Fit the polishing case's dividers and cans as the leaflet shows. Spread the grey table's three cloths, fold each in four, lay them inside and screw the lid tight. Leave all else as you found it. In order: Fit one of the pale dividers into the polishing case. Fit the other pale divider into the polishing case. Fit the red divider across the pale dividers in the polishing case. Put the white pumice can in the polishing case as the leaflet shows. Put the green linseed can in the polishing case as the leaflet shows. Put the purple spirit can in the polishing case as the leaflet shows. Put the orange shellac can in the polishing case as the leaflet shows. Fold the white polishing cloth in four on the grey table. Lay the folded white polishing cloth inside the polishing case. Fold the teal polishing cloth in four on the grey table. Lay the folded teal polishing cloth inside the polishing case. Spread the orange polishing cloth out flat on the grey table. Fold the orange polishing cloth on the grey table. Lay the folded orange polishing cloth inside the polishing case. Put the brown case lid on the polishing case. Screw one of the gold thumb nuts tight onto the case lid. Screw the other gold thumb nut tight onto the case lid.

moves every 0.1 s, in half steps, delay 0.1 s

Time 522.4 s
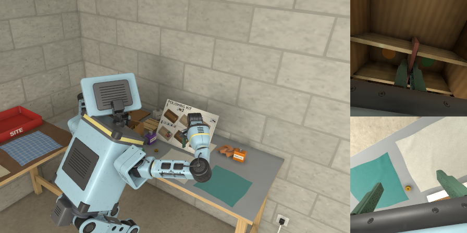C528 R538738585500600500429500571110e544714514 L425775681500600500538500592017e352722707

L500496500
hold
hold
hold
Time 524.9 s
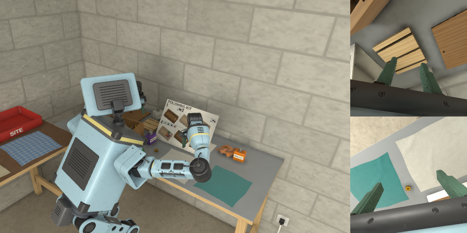C528 R538738585500600500429500571110e544714514 L458751730521597511468496595046e372713709

L552498577504468488500e554498501
L550496577504470488500e556498500
L548498573502472490500e556500496
L546502567502474490500e562502496
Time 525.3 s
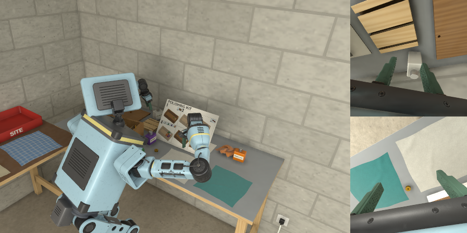C528 R538738585500600500429500571110e544714514 L470750749526595518445499584049e384713709

L542508557502480492500e558504494
L539512547502488494503
L533518537502494498500
L527522529
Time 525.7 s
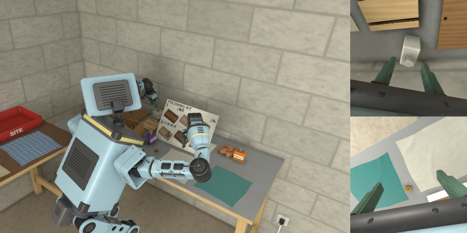C528 R538738585500600500429500571110e544714514 L477753758527594521439500579052e397714707

L521522523
L516524516
L512526512
L508526508
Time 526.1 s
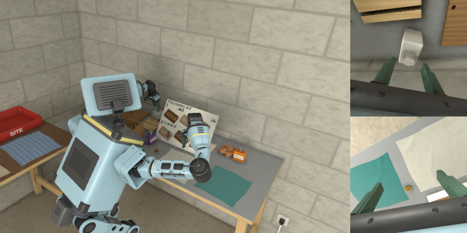C528 R538738585500600500429500571110e544714514 L481758762527594521439500579052e404717705

L506526506
L504522506
L504520504
L504514502
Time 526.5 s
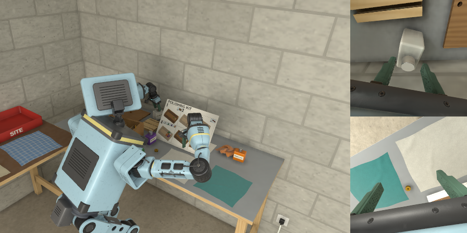C528 R538738585500600500429500571110e544714514 L482763763527594522439499579052e405720705

L502508500
L502504500
hold
L500500500
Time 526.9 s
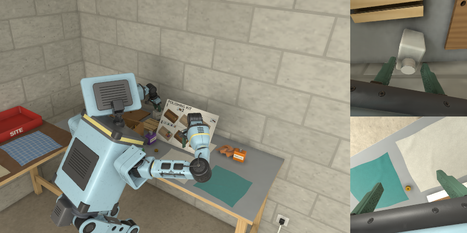C528 R538738585500600500429500571110e544714514 L482764763527594522439499579052e406721705

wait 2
L500500500500500498495
L500500500500500498485
L500500502
L502500500500498500495
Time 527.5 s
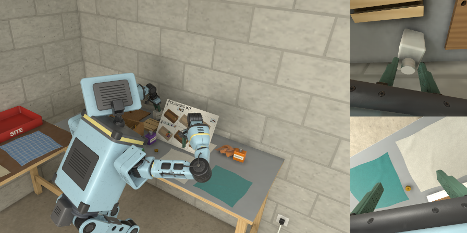C528 R538738585500600500429500571110e544714514 L482764763528594522439500579037e405721705

L502500500
hold
hold
hold
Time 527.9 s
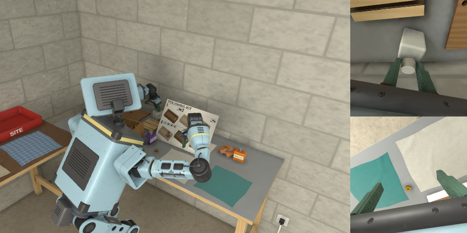C528 R538738585500600500429500571110e544714514 L482764763527594522438500578032e406721705

L500500500500500500468
hold
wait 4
L500496500
L500490498
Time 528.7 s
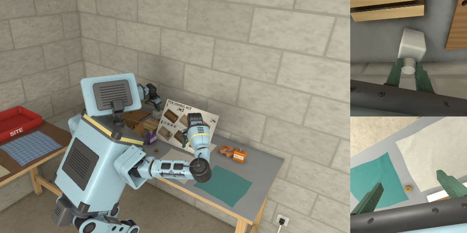C528 R538738585500600500429500571110e544714514 L482764763527594522438500578026e406721705

L500482498
L498476498
L496468494
L492462490
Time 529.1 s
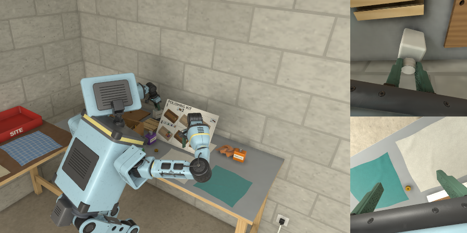C528 R538738585500600500429500571110e544714514 L482760763527594522438500578026e405718705

L486456486e480470503
L483452480
L479446471
L475444467
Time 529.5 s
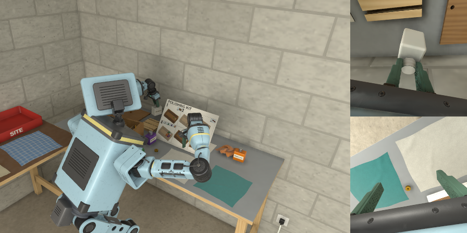C528 R538738585500600500429500571110e544714514 L479750759527594522438500578026e399712706

L473440465
L473444463
L473452459500498500500
L471462453500494500500
